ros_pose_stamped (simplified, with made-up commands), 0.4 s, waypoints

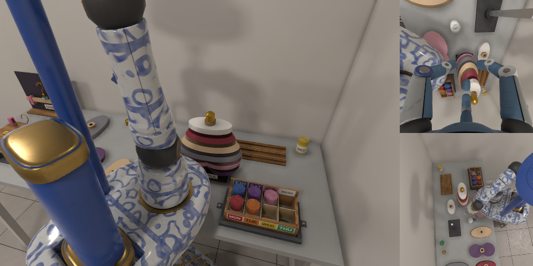R 228 234 318, 21 -4 -98, 97 -10 22, 43, tips 0 -30 147, 26 15 146, -26 15 146. Base. Camera -227 -375 740, 62 51 -60, 63 -78 -2
pose: {position: {x: 0.2275, y: 0.2344, z: 0.3178}, orientation: {x: 0.738, y: 0.666, z: 0.068, w: 0.085}}
gripper: {position: 0.0435}
thumb: {thumb_x: 0.0000, thumb_y: -0.0298, thumb_z: 0.1466}
index: {index_x: 0.0255, index_y: 0.0152, index_z: 0.1461}
middle: {middle_x: -0.0258, middle_y: 0.0147, middle_z: 0.1464}
base: {forward: 0.0000, left: 0.0000, turn_left: 0.000}

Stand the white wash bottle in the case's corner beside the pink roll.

pose: {position: {x: 0.2044, y: 0.2692, z: 0.1590}, orientation: {x: 0.812, y: 0.575, z: 0.057, w: 0.083}}
gripper: {position: 0.0438}
thumb: {thumb_x: 0.0000, thumb_y: -0.0298, thumb_z: 0.1464}
index: {index_x: 0.0258, index_y: 0.0154, index_z: 0.1462}
middle: {middle_x: -0.0261, middle_y: 0.0148, middle_z: 0.1463}
base: {forward: -0.0001, left: 0.0001, turn_left: 0.000}
